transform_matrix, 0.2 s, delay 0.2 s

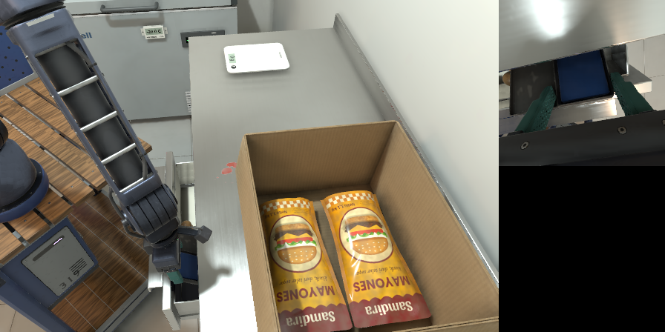R 664 45 877, 5 5 -100, 71 -70 0, 75. Camera 1012 -146 1635, -39 52 -76, 79 61 0
matrix: 0.702 0.711 0.051 0.664 0.709 -0.704 0.054 0.045 0.074 -0.002 -0.997 0.877; gripper: 0.075

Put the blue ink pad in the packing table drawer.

matrix: 0.690 0.712 0.133 0.675 0.699 -0.702 0.136 0.056 0.190 -0.001 -0.982 0.811; gripper: 0.065
